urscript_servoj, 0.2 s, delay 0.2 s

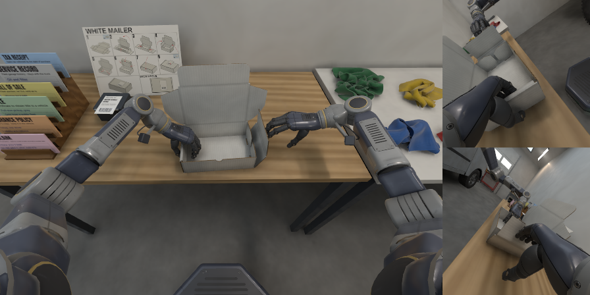R joints 48 60 -63 55 115 -87 -87, 540 -204 871, 3 46 -89, 7 89 46, 83, tips 15 -1 125, 21 96 126, 4 97 125, -12 97 121, -27 94 107. L joints 34 61 -71 60 94 -81 -68, 527 126 800, -12 -4 -99, -4 100 -3, 28, tips 15 -25 124, 21 -68 125, 4 -69 125, -13 -69 121, -28 -71 109. Torso joints 521. Base. Head 0 52. Camera 110 -1 1376, 62 0 -79, 0 -100 0
servoj([0.8358, 1.0420, -1.1022, 0.9612, 1.9990, -1.5265, -1.5171]) # right
rq_move(36) # right
set_thumb([0.015, -0.001, 0.125]) # right
set_index([0.021, 0.096, 0.126]) # right
set_middle([0.004, 0.097, 0.125]) # right
set_ring([-0.012, 0.097, 0.121]) # right
set_little([-0.027, 0.094, 0.107]) # right
servoj([0.5937, 1.0607, -1.2376, 1.0454, 1.6407, -1.4082, -1.1848]) # left
rq_move(179) # left
set_thumb([0.015, -0.025, 0.124]) # left
set_index([0.021, -0.068, 0.125]) # left
set_middle([0.004, -0.069, 0.125]) # left
set_ring([-0.013, -0.069, 0.121]) # left
set_little([-0.028, -0.071, 0.109]) # left
set_torso([0.521])
set_base([0.000, 0.000, 0.0000])
set_head([-0.0011, 0.9006])

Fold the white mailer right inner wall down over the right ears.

servoj([0.6996, 1.1010, -1.1223, 0.9202, 1.9985, -1.5527, -1.5207]) # right
rq_move(147) # right
set_thumb([0.016, 0.028, 0.123]) # right
set_index([0.021, 0.080, 0.126]) # right
set_middle([0.004, 0.086, 0.125]) # right
set_ring([-0.012, 0.091, 0.121]) # right
set_little([-0.028, 0.092, 0.108]) # right
servoj([0.5945, 1.0607, -1.2379, 1.0478, 1.6406, -1.4080, -1.1834]) # left
set_thumb([0.014, -0.025, 0.124]) # left
set_index([0.021, -0.067, 0.125]) # left
set_base([0.000, 0.000, 0.0002])
